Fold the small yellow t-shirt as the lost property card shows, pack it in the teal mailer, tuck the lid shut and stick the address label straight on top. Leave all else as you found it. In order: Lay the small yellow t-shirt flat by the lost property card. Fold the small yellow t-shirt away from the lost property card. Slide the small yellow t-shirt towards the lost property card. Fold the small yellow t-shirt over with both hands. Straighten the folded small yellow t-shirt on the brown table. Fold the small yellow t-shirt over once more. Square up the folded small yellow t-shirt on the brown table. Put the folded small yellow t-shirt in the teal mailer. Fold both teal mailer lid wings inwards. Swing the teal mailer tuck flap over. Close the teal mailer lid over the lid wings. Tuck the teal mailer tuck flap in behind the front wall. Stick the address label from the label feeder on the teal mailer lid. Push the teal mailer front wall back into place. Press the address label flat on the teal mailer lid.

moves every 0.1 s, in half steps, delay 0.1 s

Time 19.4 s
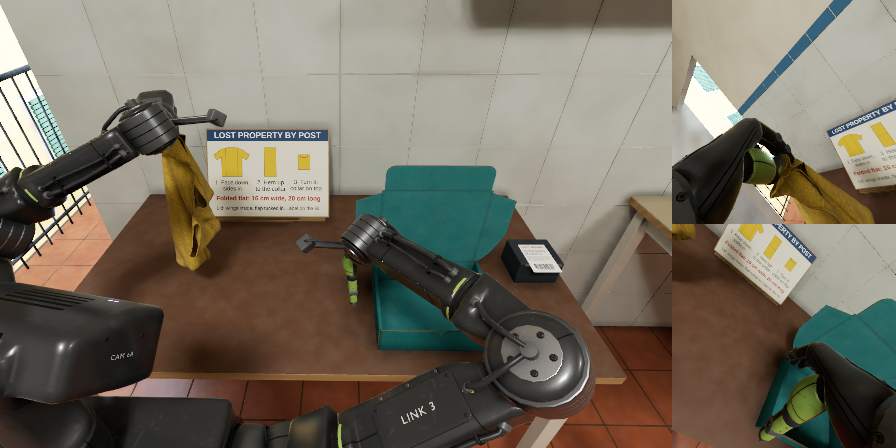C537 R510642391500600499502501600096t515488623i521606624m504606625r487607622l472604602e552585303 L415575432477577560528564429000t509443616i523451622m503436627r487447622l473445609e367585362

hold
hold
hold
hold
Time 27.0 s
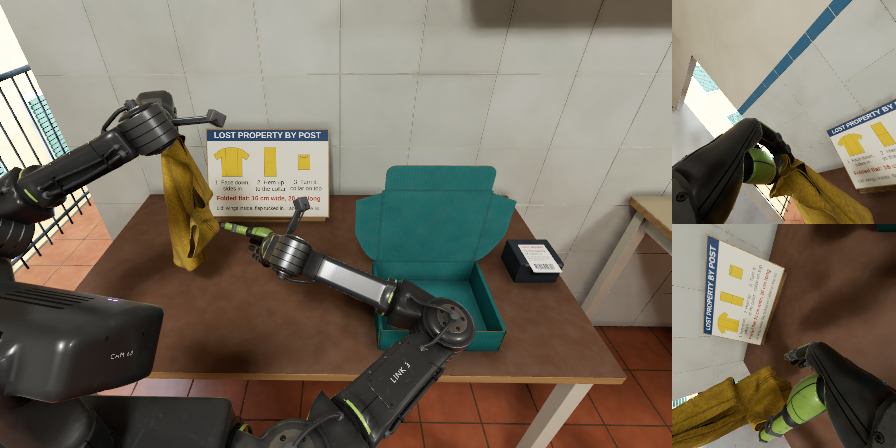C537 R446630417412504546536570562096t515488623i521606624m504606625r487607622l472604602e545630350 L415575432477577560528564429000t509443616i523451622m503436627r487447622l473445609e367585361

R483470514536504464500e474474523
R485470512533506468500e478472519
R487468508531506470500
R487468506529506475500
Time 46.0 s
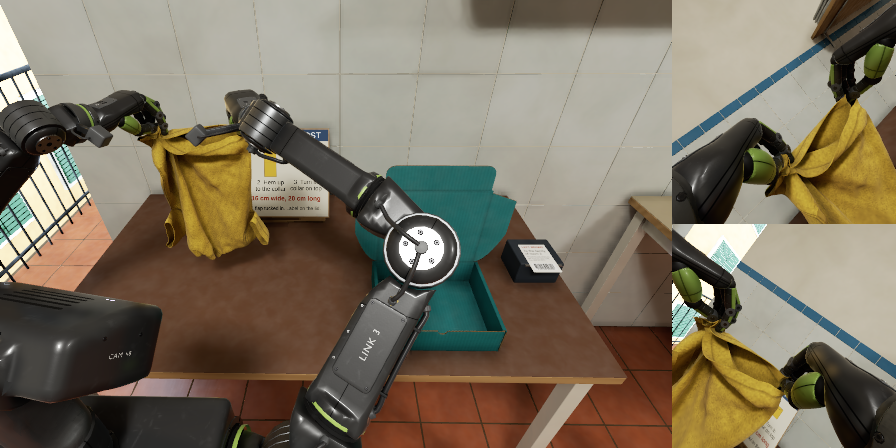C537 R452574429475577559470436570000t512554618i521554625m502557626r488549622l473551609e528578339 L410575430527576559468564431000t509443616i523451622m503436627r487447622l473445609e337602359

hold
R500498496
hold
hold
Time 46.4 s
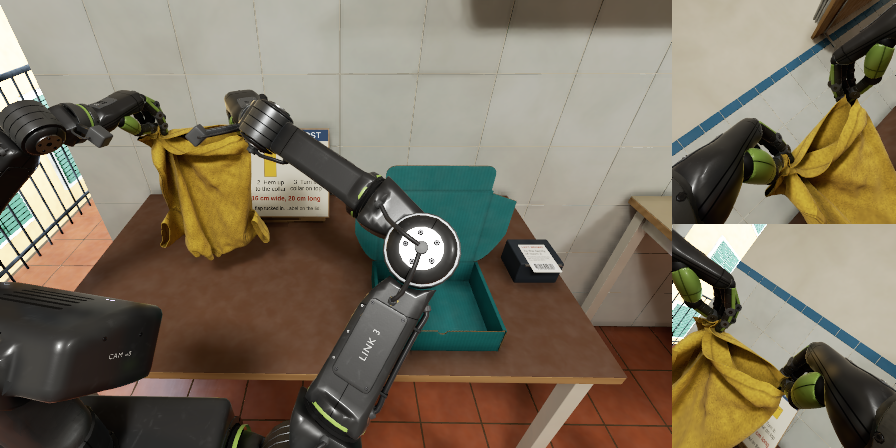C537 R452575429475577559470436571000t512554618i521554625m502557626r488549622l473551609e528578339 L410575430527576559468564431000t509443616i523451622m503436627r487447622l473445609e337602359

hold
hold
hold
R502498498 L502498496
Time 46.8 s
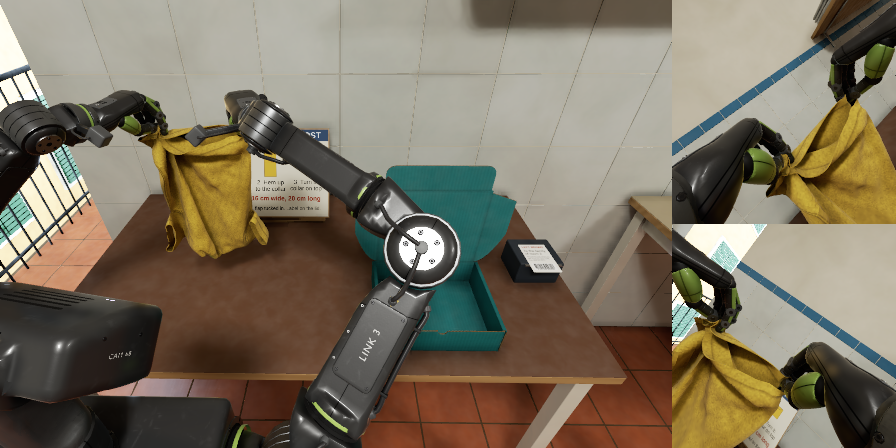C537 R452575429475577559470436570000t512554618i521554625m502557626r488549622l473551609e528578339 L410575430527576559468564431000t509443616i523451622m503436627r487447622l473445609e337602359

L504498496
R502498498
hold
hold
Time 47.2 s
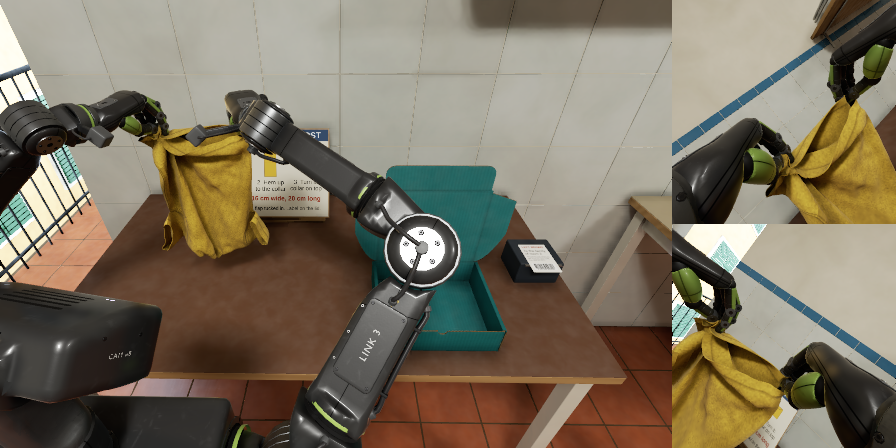C537 R452575429475577559470436570000t512554618i521554625m502557626r488549622l473551609e529578339 L411575430527576559468564431000t509443616i523451622m503436627r487447622l473445609e337602359

hold
hold
hold
hold
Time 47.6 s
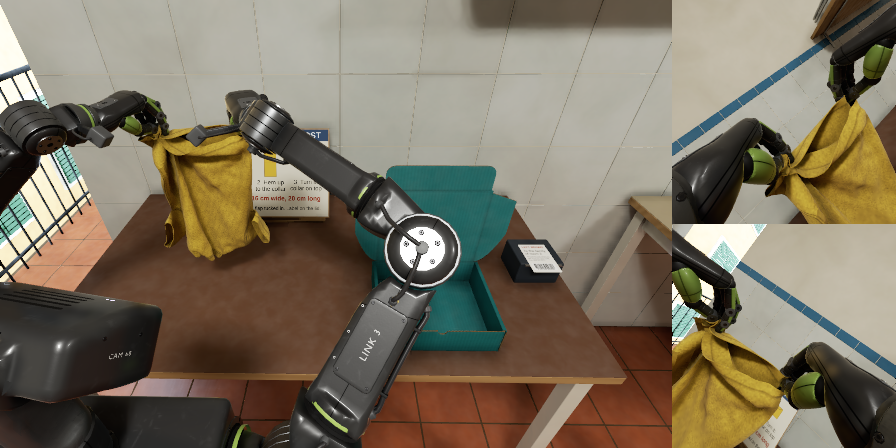C537 R452575429475577559470436571000t512554618i521554625m502557626r488549622l473551609e529578339 L411575430527576559468564431000t509443616i523451622m503436627r487447622l473445609e337602359

hold
hold
hold
hold
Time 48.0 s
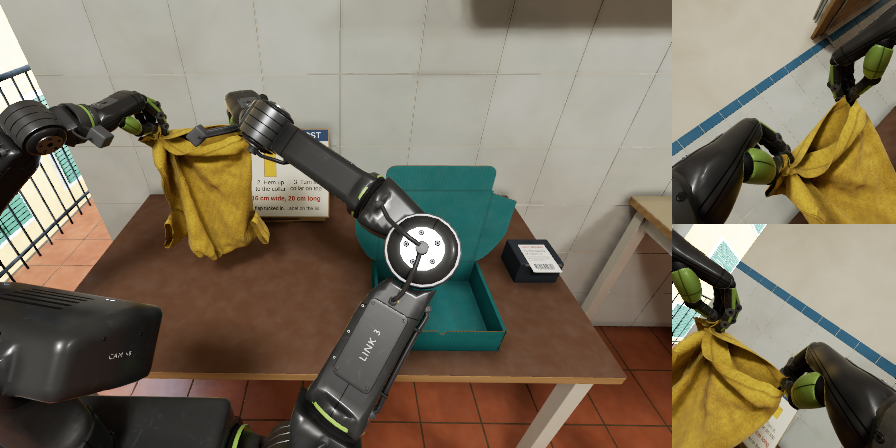C537 R452575429475577559470436571000t512554618i521554625m502557626r488549622l473551609e529578339 L411575430527576559468564431000t509443616i523451622m503436627r487447622l473445609e337602359

hold
hold
hold
hold
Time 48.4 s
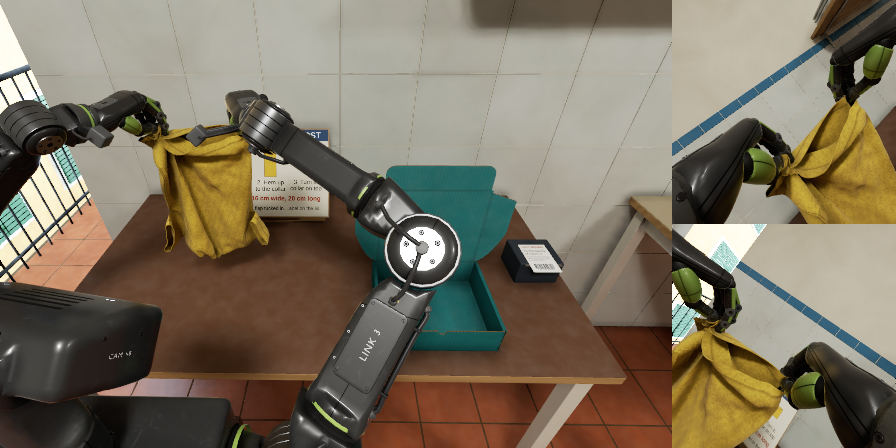C537 R452575429475577559470436571000t512554618i521554625m502557626r488549622l473551609e529578339 L411575430527576559468564431000t509443616i523451622m503436627r487447622l473445609e337602359

hold
hold
hold
hold
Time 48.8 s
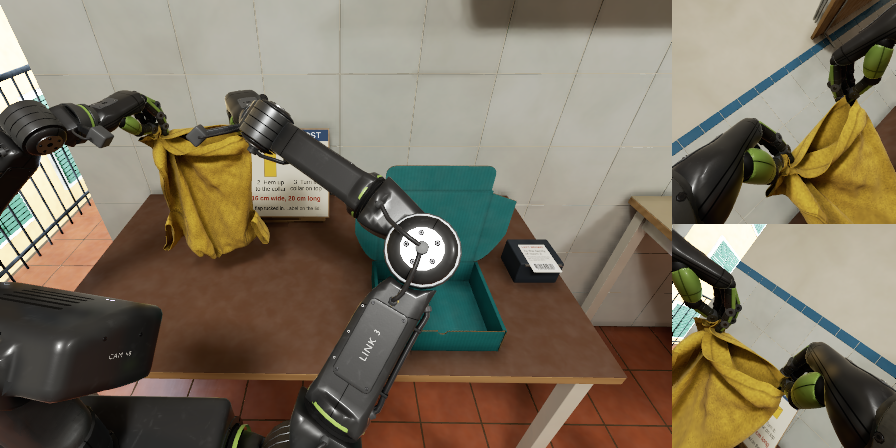C537 R452575429475577559470436571000t512554618i521554625m502557626r488549622l473551609e529578339 L411575430527576559468564431000t509443616i523451622m503436627r487447622l473445609e337602359

hold
hold
hold
hold
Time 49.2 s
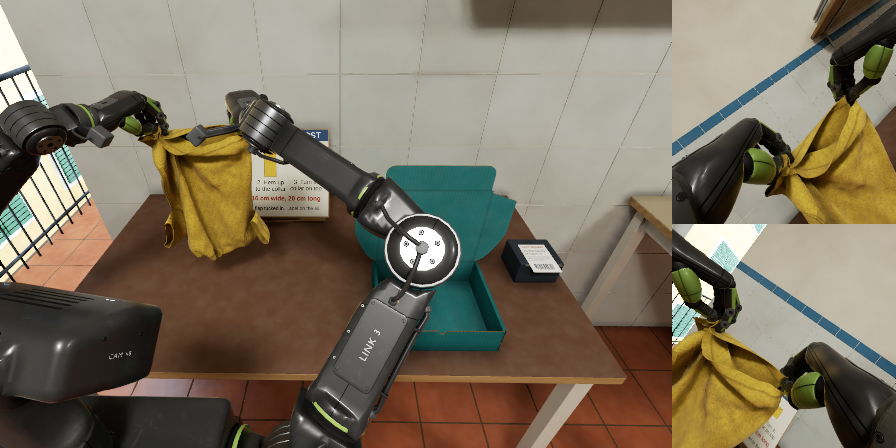C537 R452575429475577559470436571000t512554618i521554625m502557626r488549622l473551609e529578339 L411575430527576559468564431000t509443616i523451622m503436627r487447622l473445609e337602359

hold
R500496498500502500500e496492496 L498500498497500494500
R498494498500504500500 L496504498495498491500
R494494497500504500500 L494510499492496485500
R492496497500504500500 L494514499492496481500
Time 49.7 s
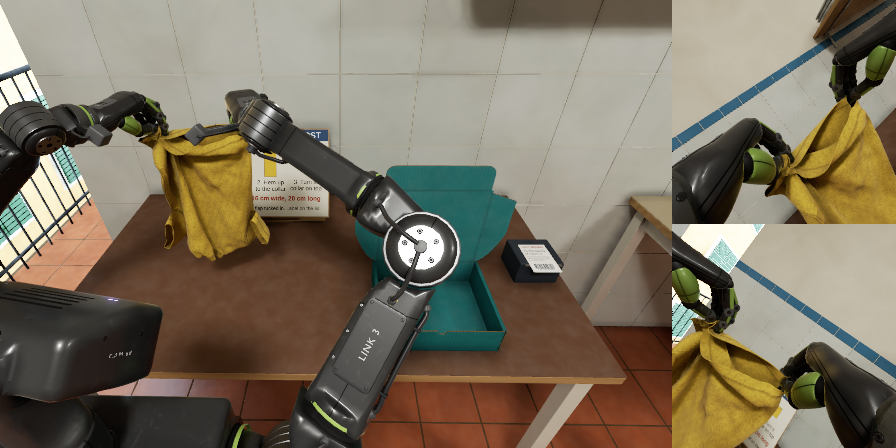C537 R452574429475577559471436571000t512554618i521554625m502557626r488549622l473551609e528577338 L411575430529576557471564429000t509443616i523451622m503436627r487447622l473445609e336602359

R492494497500506500500 L496514498492496479500
R492492497500506500500 L496514498490496479500i497514493
R492492497500506500500 L496516498489494477500
R494492497500508500500 L496516498489494477500e485518496
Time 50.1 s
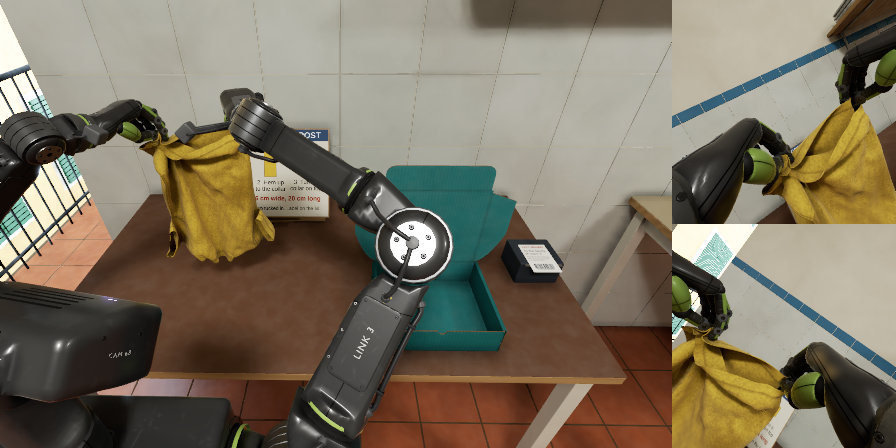C537 R450573429477577560474436572000t512554618i521554625m502557626r488549622l473551609e526575338 L410579430539575553483563424000t509443616i522451622m503436627r487447622l473445609e334606359

R492494497500508500500 L496516498489494477500i498515492e487516495
R492494497500506500500 L496516498489494477500e488520497
R492492497502506500500 L498516498489496477500e490520499
R494492497502506500500 L500516498489496477500
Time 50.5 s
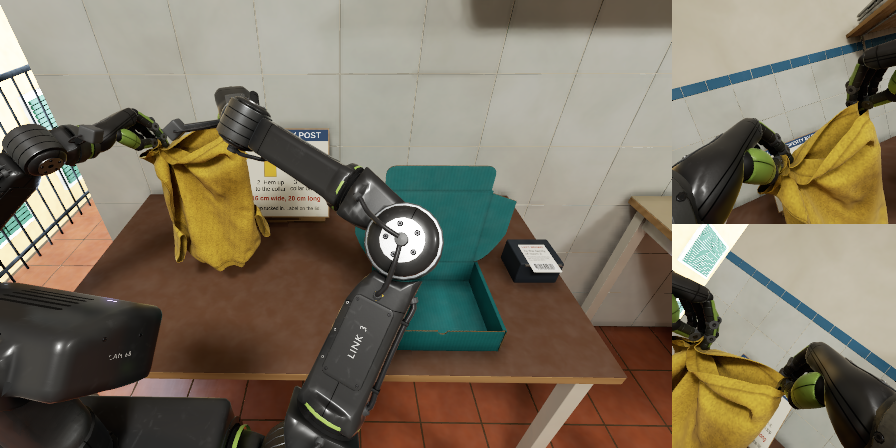C537 R448573429480577561477436573000t512554618i521554625m502557626r488549622l473551609e523573338 L409582430548572550495559420000t508443616i521451623m502436627r487447622l473445609e331610358

R494494497500506500500 L498518498489494477500
R494492497500506500500 L498516498489494477500
R492492497500508500500 L500516498489494477500
R492494497500508500500 L500516498489494477500
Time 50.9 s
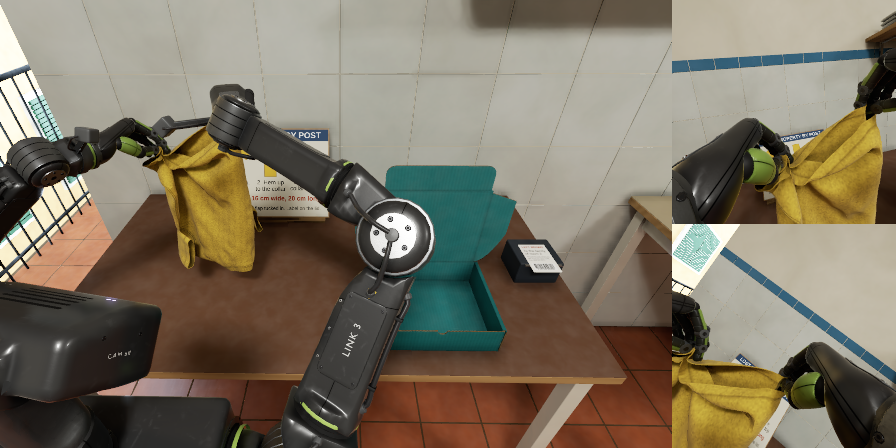C537 R447571429483577562481436574000t512554618i521554625m502557626r488549622l473551609e520571338 L409586430559566547510551415000t508443616i521451622m502436627r487447622l473445609e329615358

R494494499500506500500 L500518498489496477500
R494494499500506500500 L502516498490496479500
R494492497500506500500 L504516498490494479500
R494492497500506500500 L506518497489494477500
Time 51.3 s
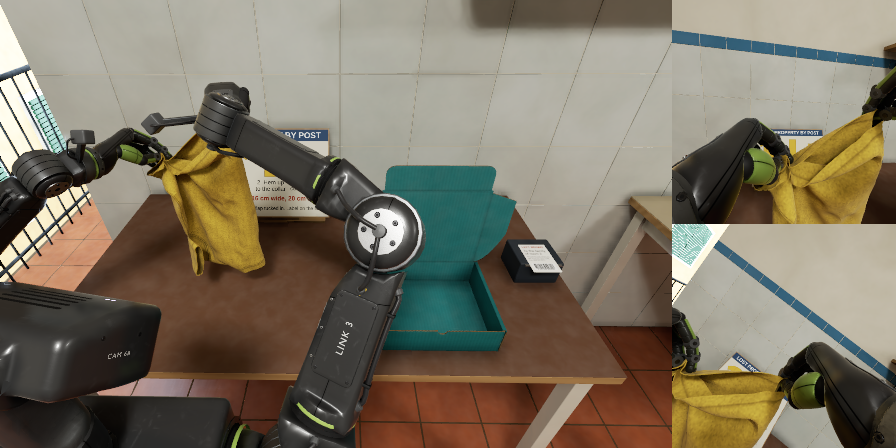C537 R445570430486577563484436575000t512554618i521553625m502557626r488549622l473551609e516570338 L409590430568558544521542412000t508443616i521451622m502436627r487447622l473445609e328619358

R494492497500506500500 L510518499489494477500
R494492497500506500500 L512518499489494477500
R496492496500506500500 L514516496489494477500
R494494497500506500500 L516516496489496477500
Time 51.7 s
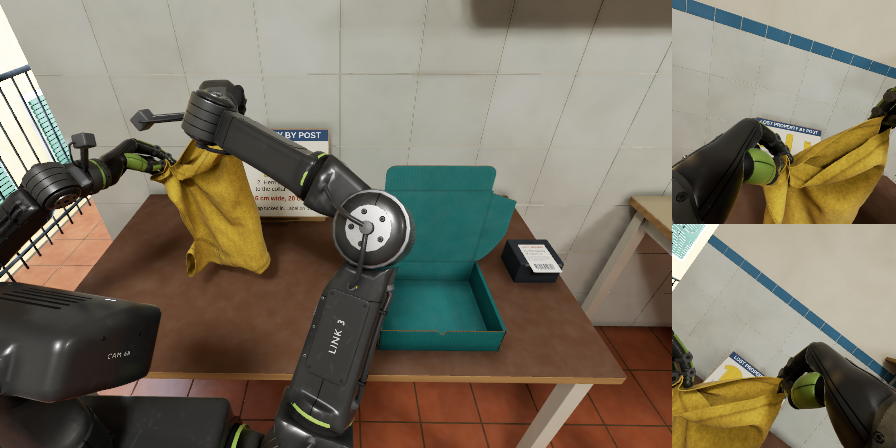C537 R443569429489577563488436576000t512554618i521553625m502558626r488549622l473551609e513568338 L411594430576549543532530410000t508443616i521451622m503436627r487447622l473445609e328624358

R494492497502506500500 L516518498489496477500e507516505
R494492497502506500500 L516518498489494477500e502518504
R494494497500506500500 L518518496489494477500e509518507
R496492496500504500500 L520516498490494479500e509516509
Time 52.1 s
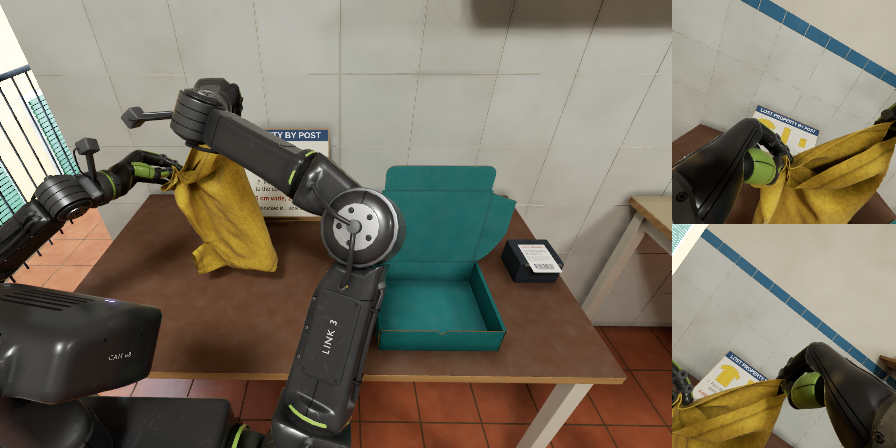C537 R442568429492577564491436576000t512554618i521553625m502558626r488549622l473551609e510567338 L414598430582539543539517410000t508443616i521451622m503436627r487447622l473445609e329628359

R496494498500504500500 L520518498490496481500e509520507
R496492498500504500500 L518512496492496483500
R498494496500504500500 L514510496492496485500
R500494496 L510506497495498489500
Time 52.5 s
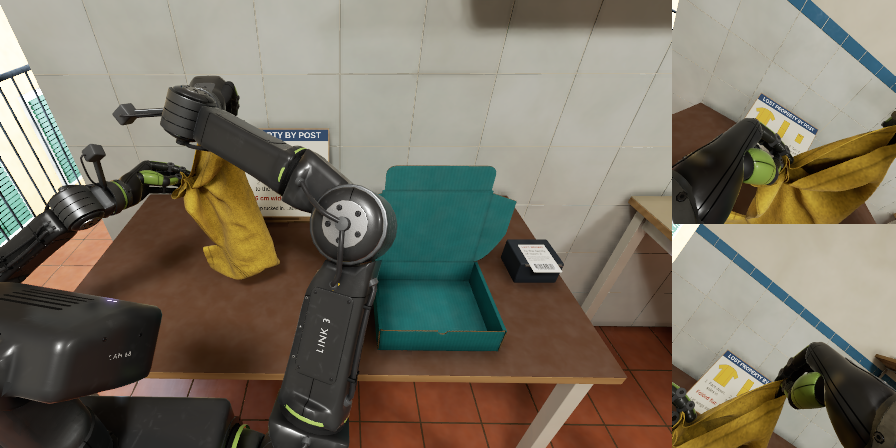C537 R441567429494577564493436576000t512554618i521553625m502558626r488549622l473551609e507566338 L418601430585530543544506410000t508443616i521451622m503436627r487447622l473445609e331632361

R500496496500502500500
L504500498
hold
hold
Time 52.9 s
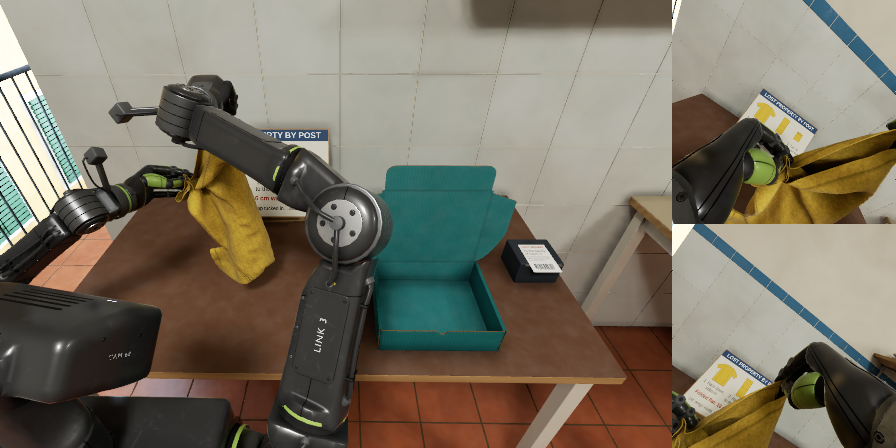C537 R440567429495577564494436577000t512554618i521553625m502558626r488549622l473551609e506566338 L419602430586525544545500411000t508443616i521451622m503436627r487447622l473445609e332633362

hold
hold
hold
L500502496t511483489i499511494m502515493r500499500l500499500
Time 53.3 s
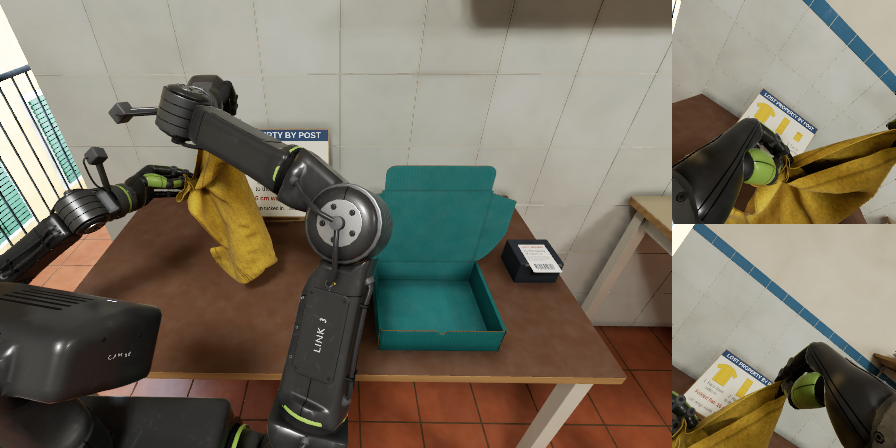C537 R440567429495577564494436577000t512554618i521553625m502558626r488549622l473551609e506566338 L419602430586526544545500411000t508443616i521451622m503436627r487447622l473445609e332633362

L500508496500498500500t509498499i499502498m502511495r500496500l500496500
L500512496t507528508i500480503m501494498r500482500l498484501
L497512494t507526508i499485504m500502498r500492500l499491500
L495514492t509543509i499471504m500490499r501489499l500489500
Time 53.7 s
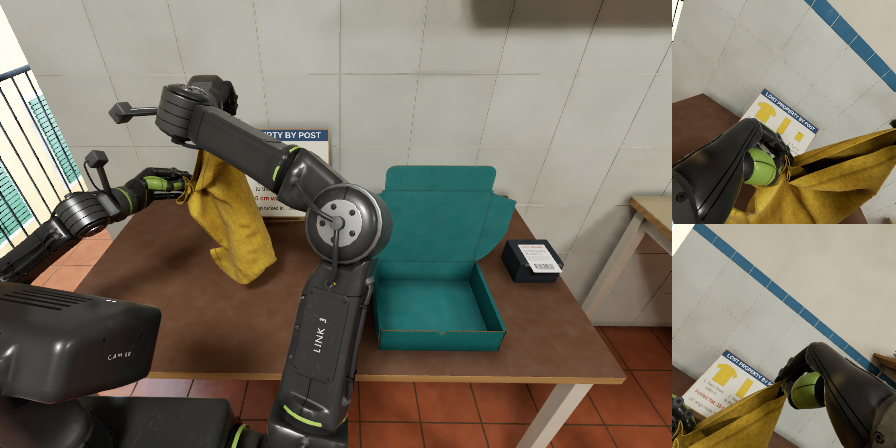C537 R440567429495577564494436577000t512554618i521553625m502558626r488549622l473551609e506566338 L419604429586526544546500411000t508444616i521451621m504435627r487441622l472440610e331634361

L495514492t506522504i499488502m500499500r501498499l501497499
L493514493t501518500i500486500m500487500r500486500l500487500
L491514493t499500500i500500499m500498500r500494500l501494500
L491514491t499509499i500490499m500487500r500486500l501488500
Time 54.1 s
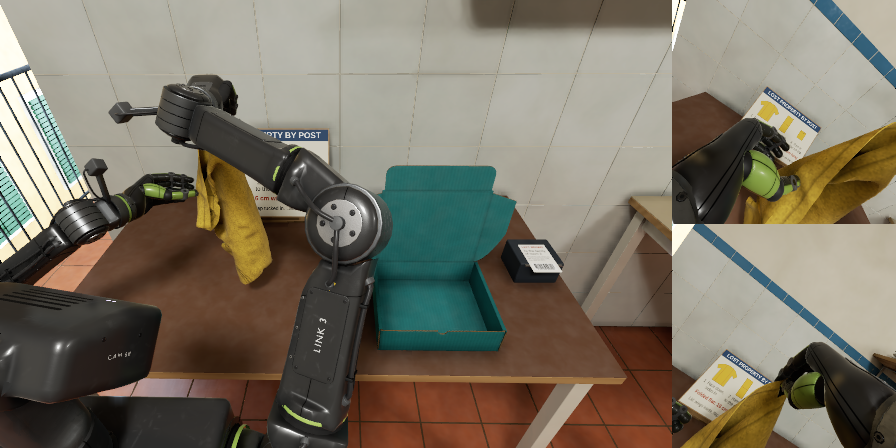C537 R440567429495577564494436577000t512554618i521553625m502558626r488549622l473551609e506566338 L418607428586526544546500411037t516480625i521427626m504430625r488432621l472430609e329636360

L489514491t499502500i500497500m500496500r500496500l501495499
L489514491t500509500i500491500m500490500r500490500l500490499
L487512491t500503500i500497500m500497500r500496500l500495500
L485510492t500506500i500494500m500493500r500493500l500493500
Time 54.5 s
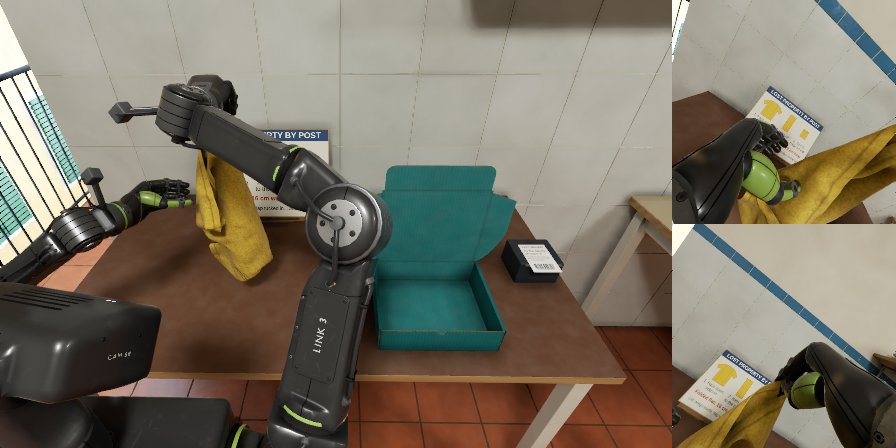C537 R440567429495577564494436577000t512554618i521553625m502558626r488549622l473551609e506566338 L415611427586526544546500411053t515487625i521419625m504419626r488419622l473417609e326639357

L485512492t500504500i500496500
L487510491t500505500i500495500m500495500r500496500l500499500
L487506493t500504500r500497500l500498499
L489504495
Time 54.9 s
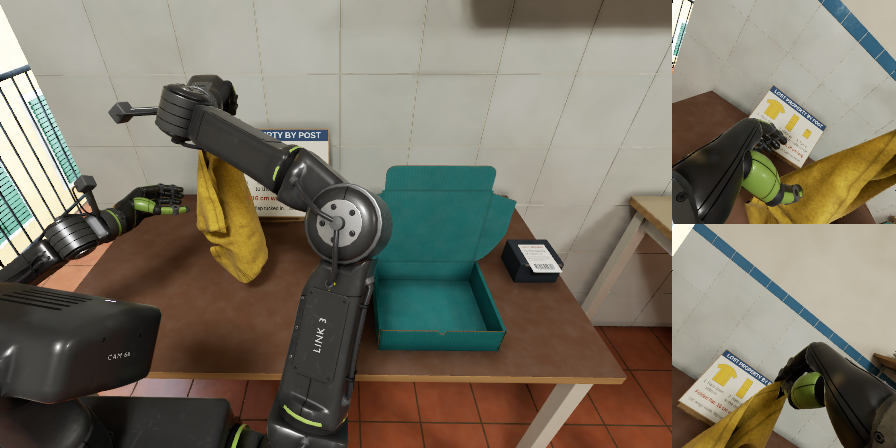C537 R440567429495577564494436577000t512554618i521553625m502558626r488549622l473551609e506566338 L412614425586526544546500411066t515493625i521413625m504412626r488412622l473411609e323640354

L491504495i500499500
Ll500499500
Ll500501501
Ll500501500
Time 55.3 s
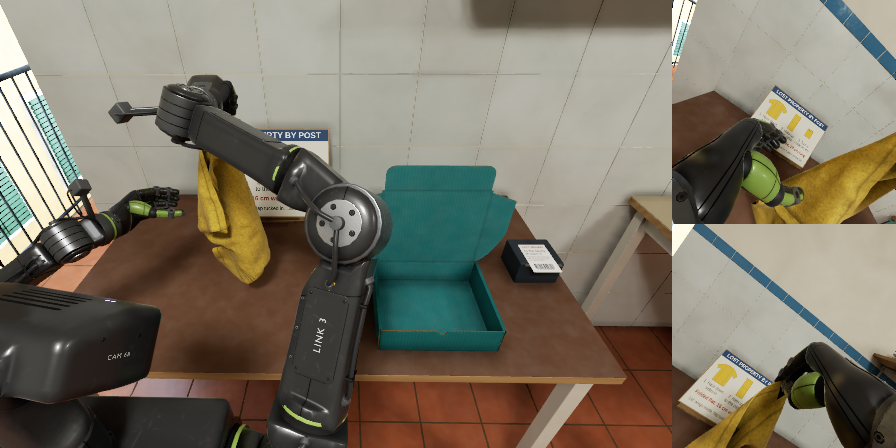C537 R440567429495577564494436577000t512554618i521553625m502558626r488549622l473551609e506566338 L409615425586526544546500411070t515496625i521411625m504411626r487410622l472408608e321641352

Ll500500501
hold
hold
hold
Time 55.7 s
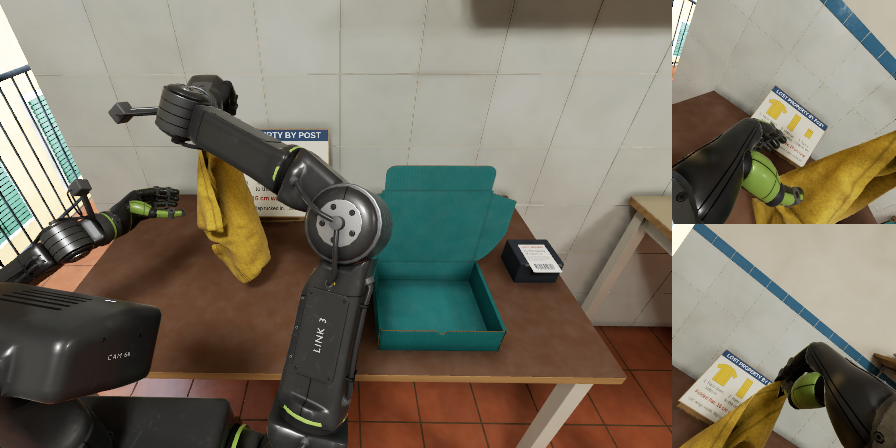C537 R440567429495577564494436577000t512554618i521553625m502558626r488549622l473551609e506566338 L409615425586526544546500411070t515496625i521411625m504411626r487410622l472408608e321641352

hold
hold
hold
hold
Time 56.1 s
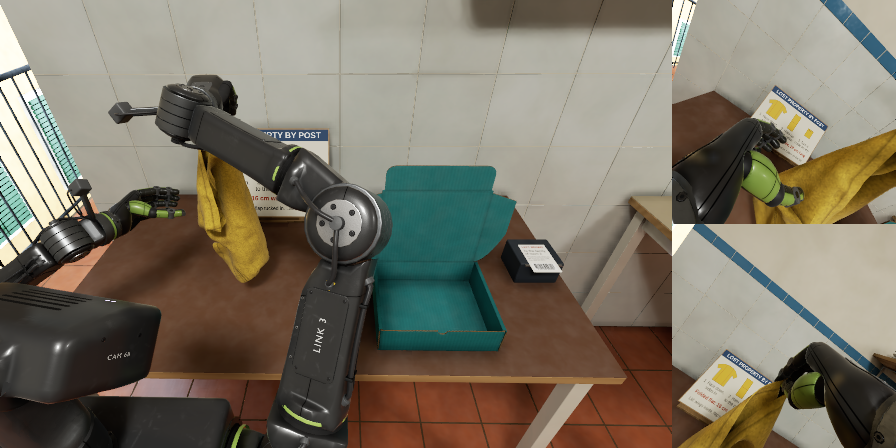C537 R440567429495577564494436577000t512554618i521553625m502558626r488549622l473551609e506566338 L409615425586526544546500411070t515496625i521411625m504411626r487410622l473410609e321641352

hold
hold
hold
hold
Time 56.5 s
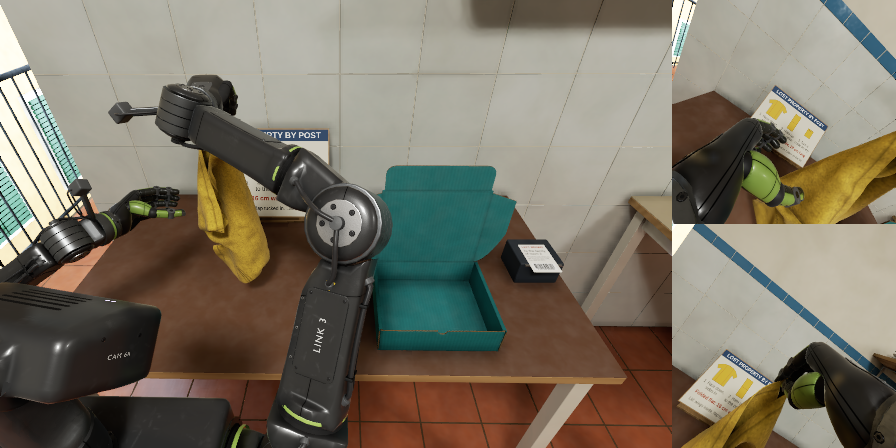C537 R440567429495577564494436577000t512554618i521553625m502558626r488549622l473551609e506566338 L409615425586526544546500411070t515496625i521411625m504411626r487410622l473410609e321641352

hold
hold
hold
hold
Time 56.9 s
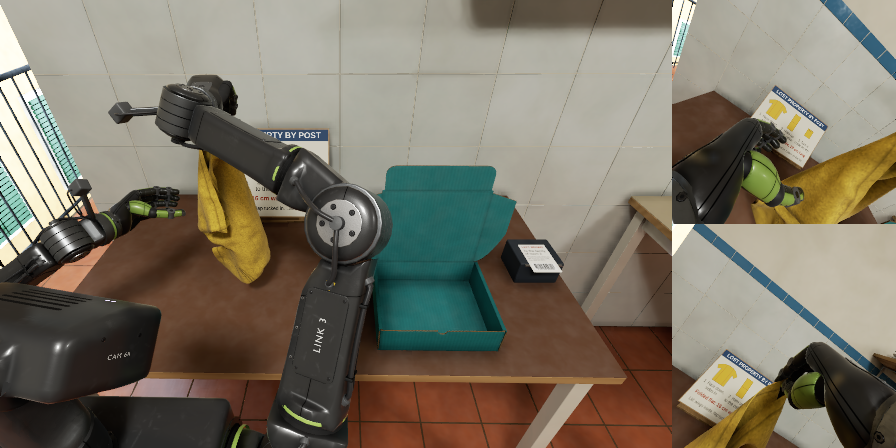C537 R440567429495577564494436577000t512554618i521553625m502558626r488549622l473551609e506566338 L409615425586526544546500411070t515496625i521411625m504411626r487410622l473410609e321641352

hold
hold
hold
hold
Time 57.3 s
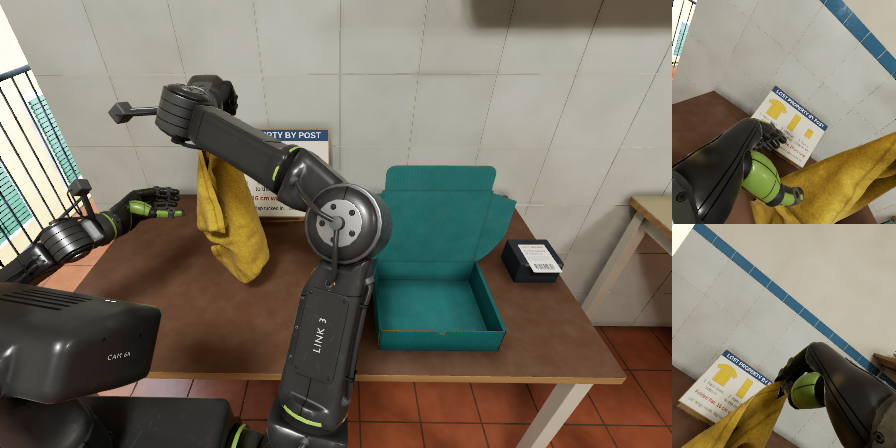C537 R440567429495577564494436577000t512554618i521553625m502558626r488549622l473551609e506566338 L409615425586526544546500411070t515496625i521411625m504411626r487410622l473410609e321641352

hold
hold
hold
hold
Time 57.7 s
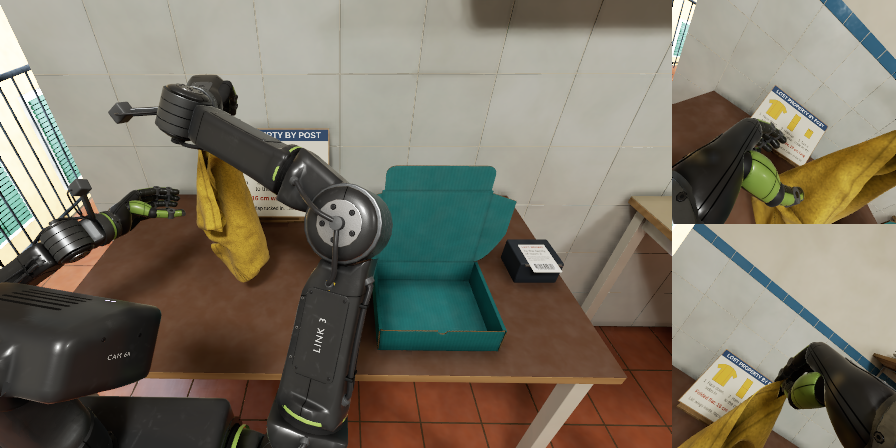C537 R440567429495577564494436577000t512554618i521553625m502558626r488549622l473551609e506566338 L409615425586526544546500411070t515496625i521411625m504411626r487410622l473410609e321641352

hold
hold
hold
hold
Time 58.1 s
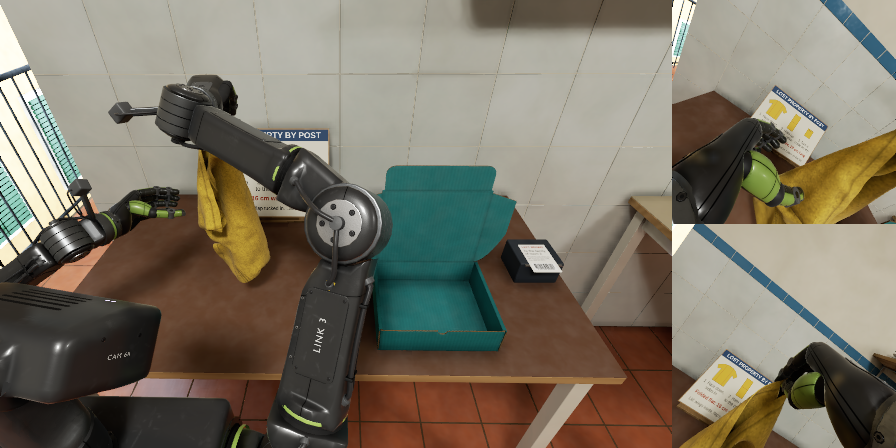C537 R440567429495577564494436577000t512554618i521553625m502558626r488549622l473551609e506566338 L409615425586526544546500411070t515496625i521411625m504411626r487410622l473410609e321641352

hold
hold
hold
hold
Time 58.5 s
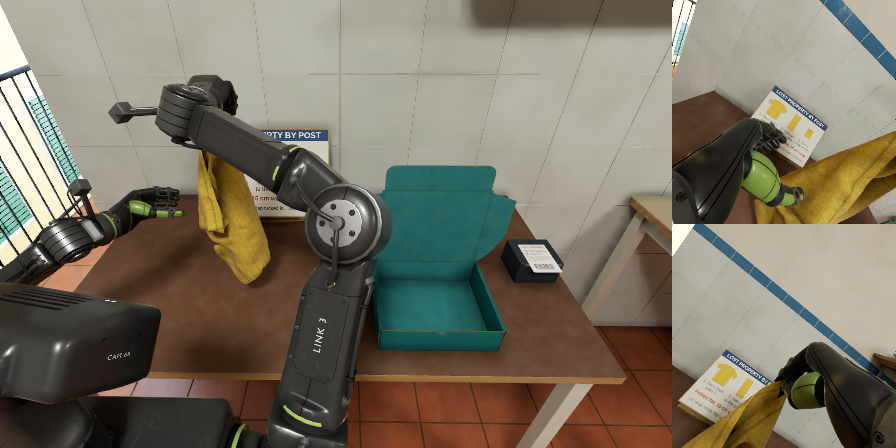C537 R440567429495577564494436577000t512554618i521553625m502558626r488549622l473551609e506566338 L409615425586526544546500411070t515496625i521411625m504411626r487410622l473410609e321641352

hold
hold
hold
hold
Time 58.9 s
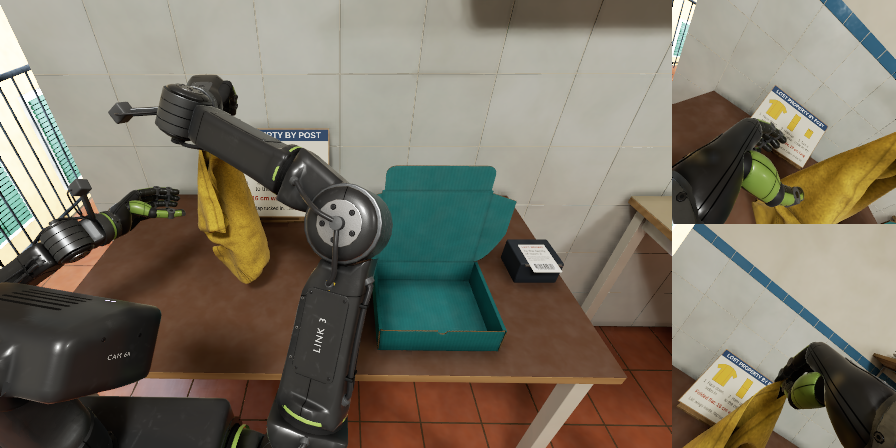C537 R440567429495577564494436577000t512554618i521553625m502558626r488549622l473551609e506566338 L409615425586526544546500411070t515496625i521411625m504411626r487410622l473410609e321641352

hold
hold
hold
hold
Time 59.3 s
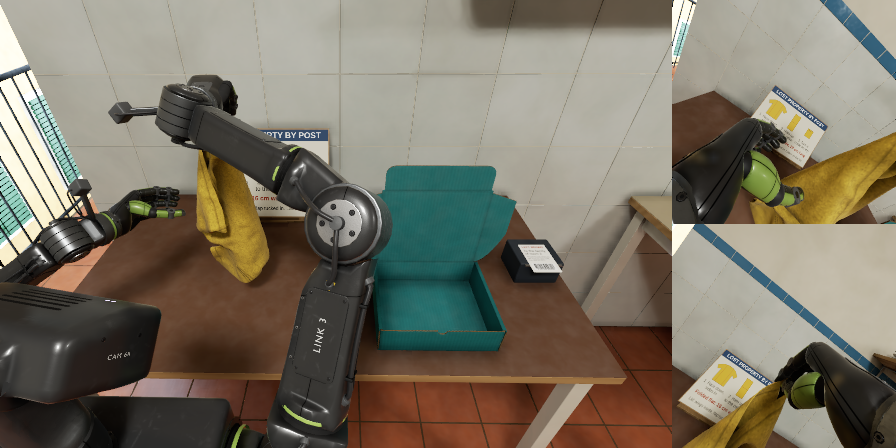C537 R440567429495577564494436577000t512554618i521553625m502558626r488549622l473551609e506566338 L409615425586526544546500411070t515496625i521411625m504411626r487410622l473410609e321641352

hold
hold
R504496498 L504498496504498504500
R502494500 L503496492509494507500i500501500r500501500
R502494500 L507496487513492509500t500495500i500503500m500502500
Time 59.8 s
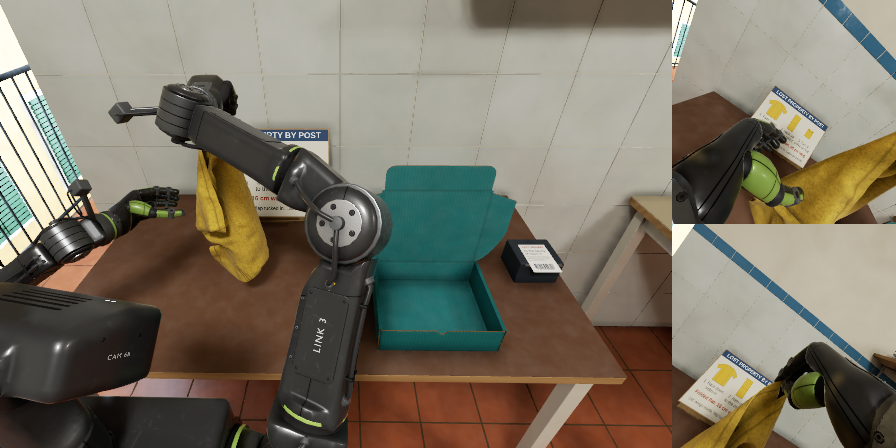C537 R440567429495577564494436577000t512554618i521553625m502558626r488549622l473551609e506566338 L409615425585526545546501411070t515496625i521411625m504411626r487410622l473410609e321641352

R502494500 L506496485515492510500t500499500i500501500m500501500l500499500e502498502
R504492500 L508498485517490512500t500493500i500504500m500503500
R502490500 L508496483519490512500t500500499i500501500m500501500r500501500l500501500
R502490502 L508498485517490512500t500501500i500499500l500501500
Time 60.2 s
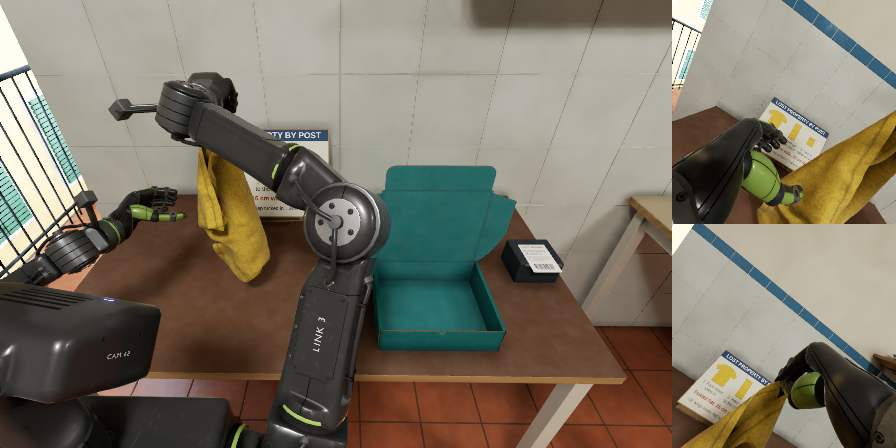C537 R440566430495577564494436577000t512554618i521553625m502558626r488549622l473551609e505566338 L410615423581527552551512415066t515493625i521413625m504412626r488411622l473410609e322641352

R502490502 L508498485517488512500t500502500i500499500r500501500
R502492500 L508498485520488514500r500501500
R502492500 L508498485520488514500i500501500r500501500l500501500
R502490500 L511498487520490514500
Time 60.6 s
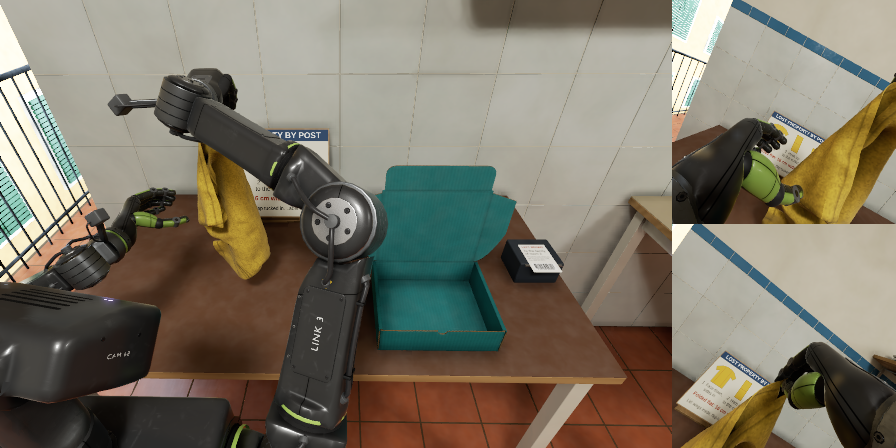C537 R440565431495577564494436577000t512554618i521553625m502558626r488549622l473551609e504566338 L411615420574526562556529422065t515493624i521413625m504413626r488412622l473411609e324643354

R502490502 L511498487519490512500r500501500
R502490502 L511498487519488512500t500494500i500503500m500502500r500501500
R502492500 L511500487518488514500t500500499i500501500m500500499r500502500l500501500
R502492500502500500500 L511500489518490514500t500492500i500504500m500503500e511502509
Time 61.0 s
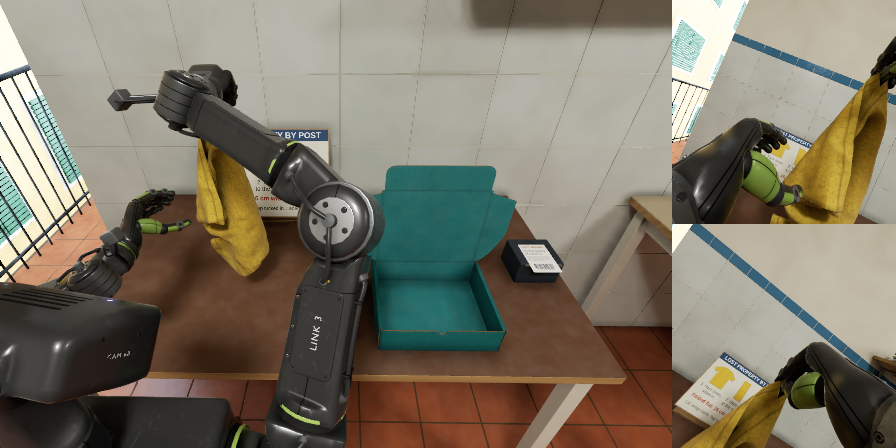C537 R440563431495577564494436577000t512554618i521553625m502558626r488549622l473551609e503566339 L412615418566524572558545432064t515493625i521414625m504413626r488413622l473412609e327645356

R502490500 L509498489519490512500t500499500i500501500m500501500e513500509
R502490502 L509498489519488512500t500501500i501500500
R502492502 L511498489520488514500t500503500i500499500m500501500r500501500l500501500
R502492500 L511498491520490514500
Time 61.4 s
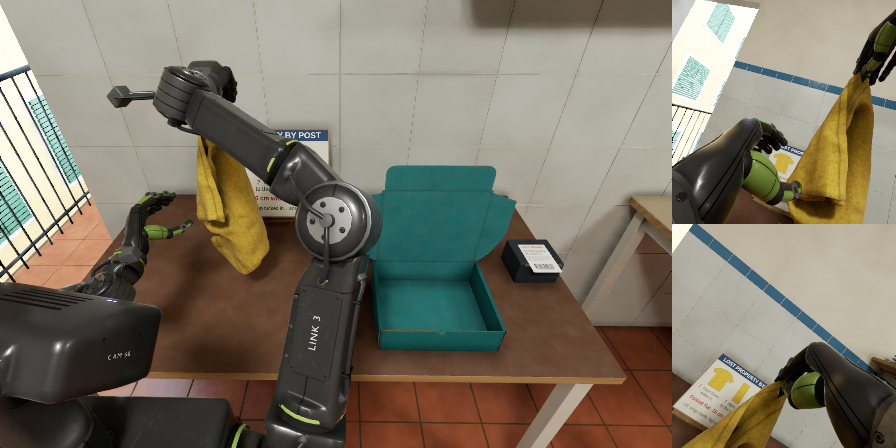C537 R440562432496576564494436576000t512554618i521553625m502558626r488549622l473551609e502566339 L414615416557519580558559444057t515488624i521417625m504416625r488415622l473413609e330646358

R502490500 L509500491517490512500t500499500i500501500r500501500
R502490500 L509500491517490512500t500499500r500501500
R502492500 L509500493520490514500t500498500r500501500l500501500
R502492502 L509500495520488514500t500499500m500501500r500501500
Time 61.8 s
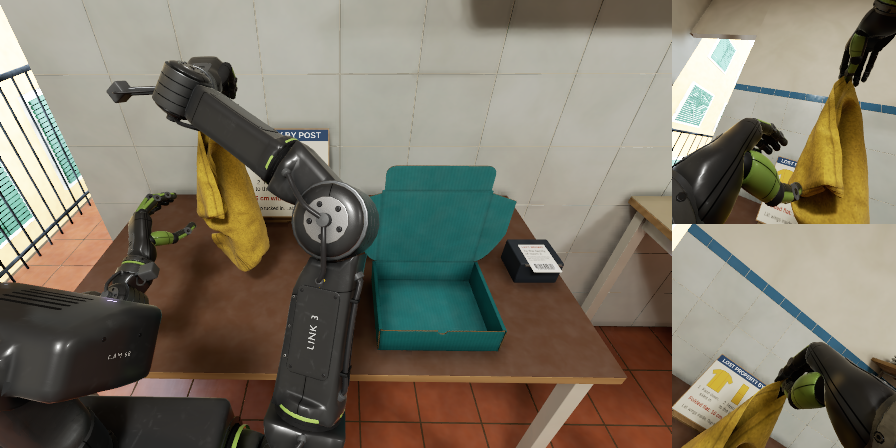C537 R440560433496577564494436576000t512554618i521553625m502558626r488549622l473551609e502566339 L416614415548512587555573459058t515490624i521417625m504416625r488416622l473414609e333648360

R502490502 L511498493519488512500r500502500l500501500
R500490500 L513498492519490512500i500501500m500501500r500501500
R500490500 L513500494519490512500t500499500r500501500l500501500e515500508
R500490500 L513500494520488514500t500494500i500503500m500502500r500501500
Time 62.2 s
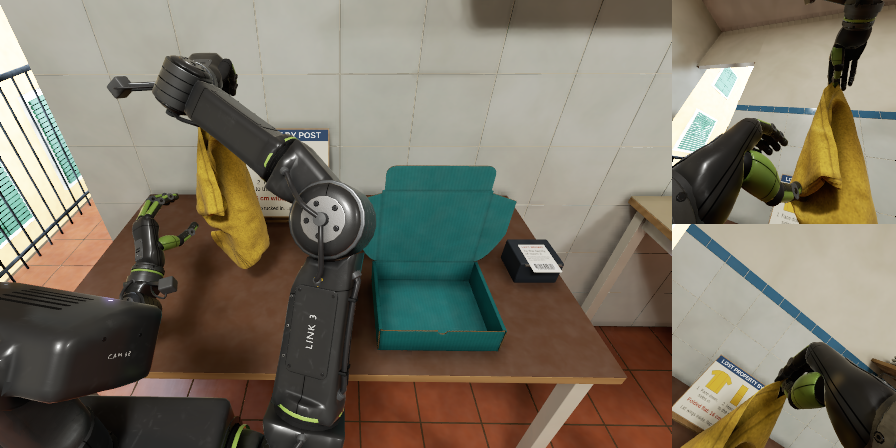C537 R440559434496577564494436576000t512554618i521553625m502558626r488549622l473551609e501566340 L417614414540504592550583475057t515489624i521417625m504417625r488417622l473415609e337650362

R502490500 L513498494520488514500t500499500i500501500m500501500l500501500
R502492500 L513500494517490512500t500493500i500504500m500502500
R502492500 L516500496517490512500t500499500i500501500m500501500r500501500l500501500
R502490500 L516500496520490514500t500501500
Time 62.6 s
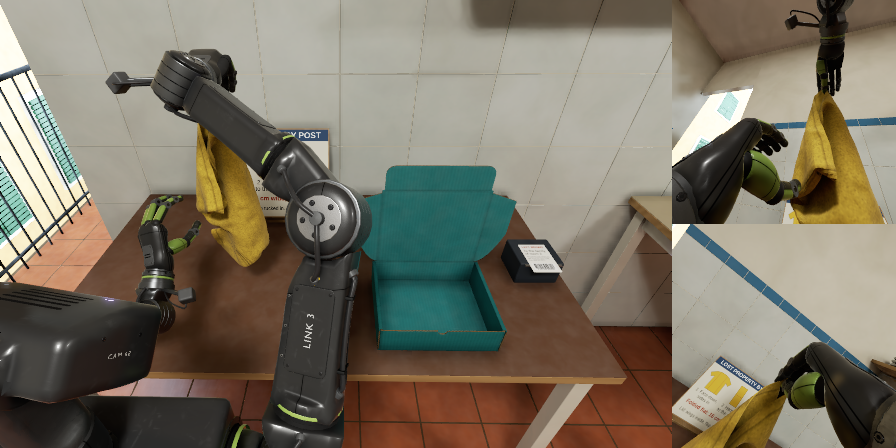C537 R440557434496577564494436576000t512554618i521553625m502558626r488549622l473551609e499566340 L420614413532494595543590491052t515486624i521419625m504418625r488418622l473416609e340651364

R502490500 L516498496520490514500m500501500r500502500l500501500
R500490502 L518500498519490512500
R500490502 L518500498519488512500t500499500l500501500e517496510
R502492500 L518500498518488514500t500499500i500501500m500501500
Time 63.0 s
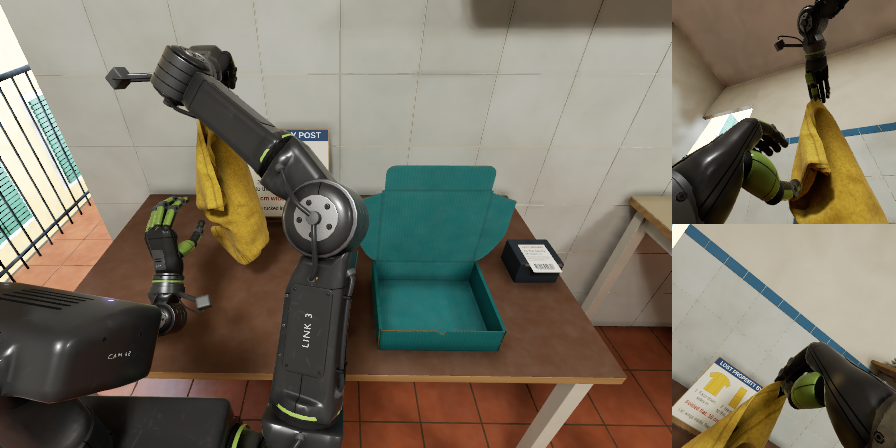C537 R440556435495576564494436576000t512554618i521553625m502558626r488549622l473551609e498566341 L423614413526483595534594508051t515486624i521420625m504420625r488420622l473417609e343651365

R502492500 L518498498520490514500r500501500l500501500
R502490500 L520500500519490512500t500495500i500503500m500502500
R500490500 L520500500517490512500t500499500i500501500m500501500r500501500l500501500
R500492502 L518500500517488512500t500495500i500503500m500502500r500501500
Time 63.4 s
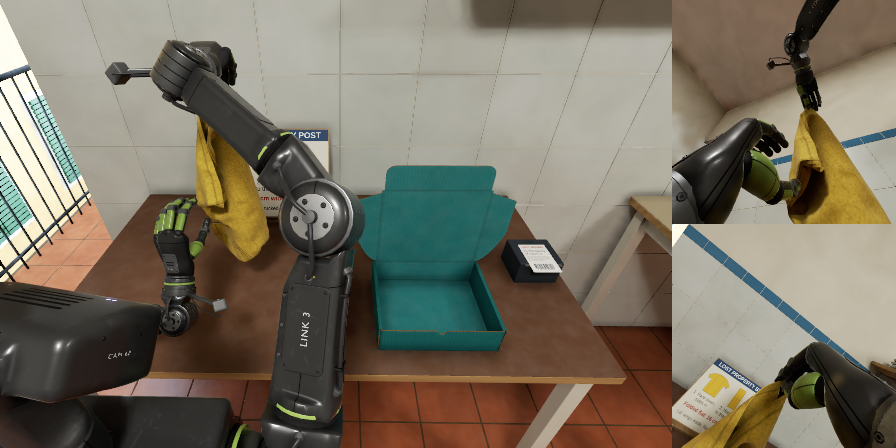C537 R440554436495576564494436576000t512554618i521553625m502558626r488549622l473551609e497566341 L426614413520473594524595521050t515485624i521421625m504420625r488420622l473418609e347651367

R502492502 L518500500520490514500t500501500i500501500r500501500l500501500
R500492500 L518498500517490512500
R500492498 L514498500515492510500r500501500l500501500
R500494498 L512500499511494507500
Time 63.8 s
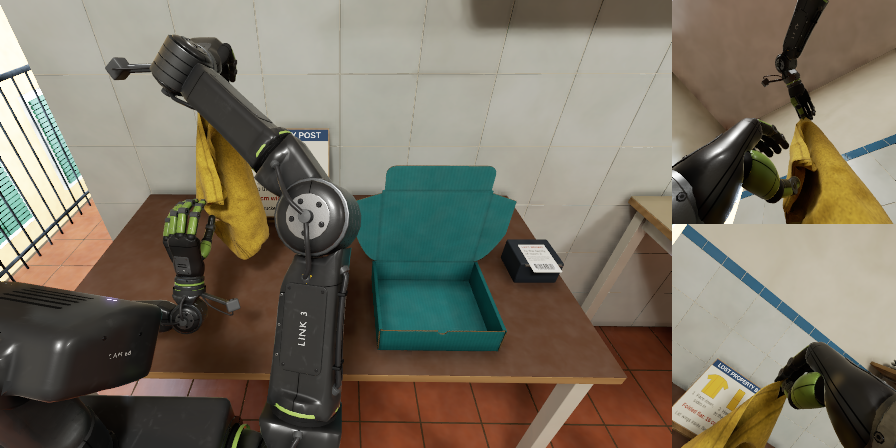C537 R440553437495576564494436576000t512554618i521553625m502558626r488549622l473551609e496566341 L430614414515461591512592537045t515483624i521423625m504422625r488421622l473419609e350650368

R502494498 L508500499509496505500e509492505
L506498499504498504500
hold
hold
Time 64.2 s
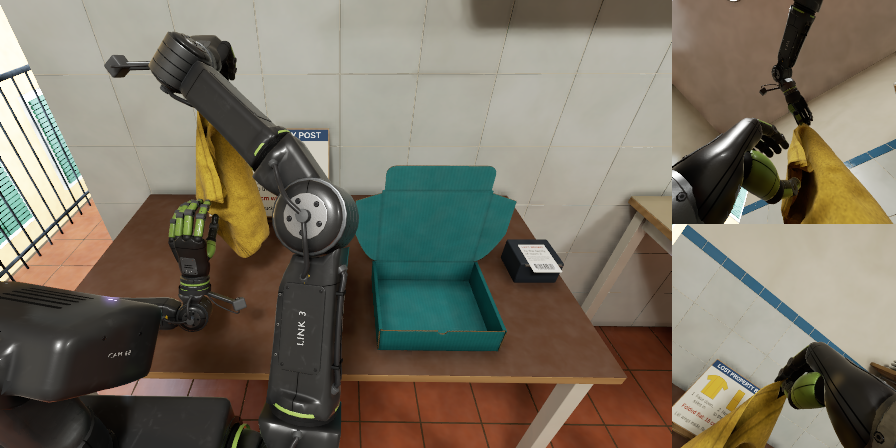C537 R440552437496576564494436576000t512554618i521553625m502558626r488549622l473551609e495566342 L432614414514456589507590543046t515484624i521423625m504423625r488422622l473420609e352649369

hold
hold
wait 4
L500496502
R500498498 L503494508
